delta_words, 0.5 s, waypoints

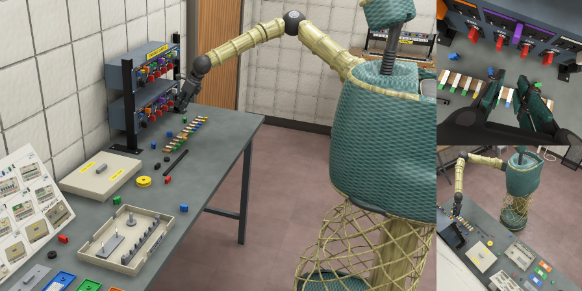R -148 817 1985, -41 90 15, 34 0 94, 27. Base. Camera 1851, 2 46 89, 100 -4 0

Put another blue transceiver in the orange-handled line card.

R right 86 down 94 tipnear 2 tipright 6 B500500500
